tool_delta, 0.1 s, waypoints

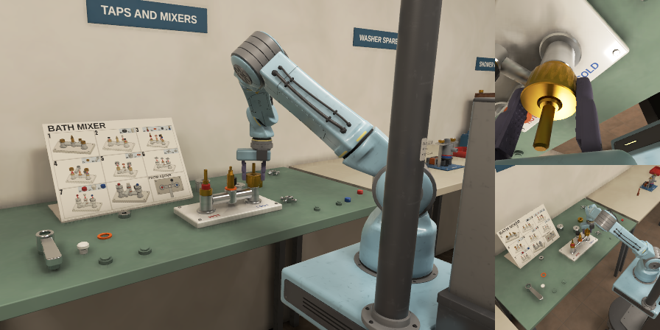R 45 293 1189, -1 100 0, 100 1 -1, 47. Base. Camera 397, 0 21 98, 100 -1 0

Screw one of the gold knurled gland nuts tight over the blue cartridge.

R492499500499500537491 B500500500
